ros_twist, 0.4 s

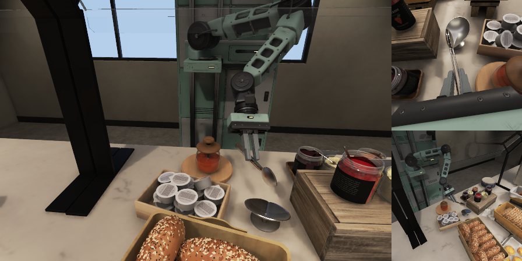R 761 49 68, 73 9 -67, 19 -98 6, 13. Camera 1253 -61 368, -90 -8 -42, -9 100 0

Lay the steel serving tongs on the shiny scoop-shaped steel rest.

twist: {linear: {x: 0.085, y: -0.001, z: 0.035}, angular: {x: -0.01, y: -0.28, z: -0.54}}
gripper: {position: 0.000}
